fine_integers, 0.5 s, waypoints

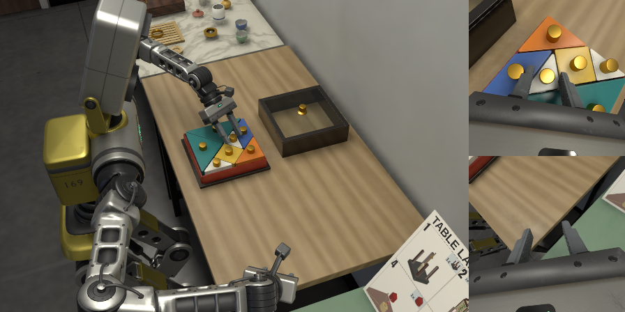R 365 -410 157, 35 61 -71, 87 -50 0, 51. L 385 172 73, 34 -55 -76, -85 -53 0, 42. Base. Camera 170 -1044 1192, 13 70 -70, 98 -22 -4
36544,-40950,15733,-22451,-13019,-9330,5069,38454,17169,7264,23334,-13000,8538,4239,0,0,0

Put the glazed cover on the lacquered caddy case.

36545,-40950,15738,-22451,-13019,-9331,5069,42923,18192,11938,22889,-13556,8373,4239,-7,-4,1
